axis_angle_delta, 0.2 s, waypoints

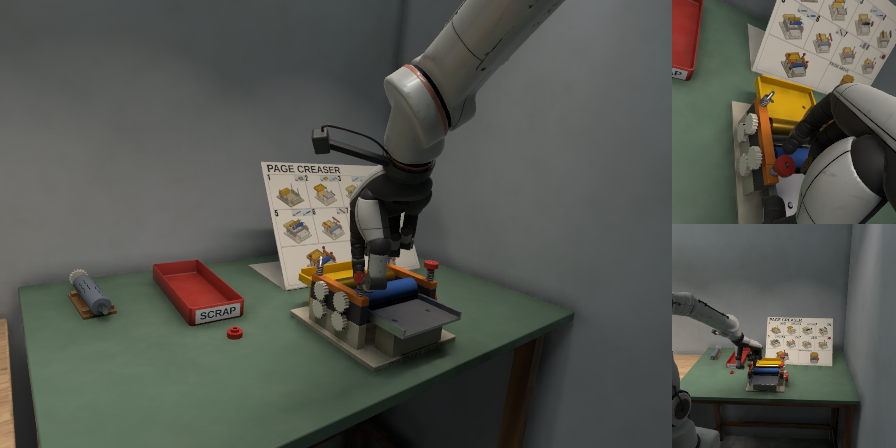R 567 -71 126, -1 0 -100, 94 -34 -1, 38, tips 23 30 160, 21 117 177, 9 62 105, -14 57 94, -30 55 84. Base. Camera 56 250 335, 87 -45 -20, -44 -89 8

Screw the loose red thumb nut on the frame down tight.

position: 0.6 -0.3 -0.4; rotation: -0.43 -0.80 -0.41 0.3; gripper: 3.6; thumb: 0.0 0.3 -0.5; index: 0.0 0.0 0.1; middle: 0.0 0.0 0.0; ring: 0.0 0.0 0.0; little: 0.0 0.0 0.0
base: 0.0 0.0 0.0
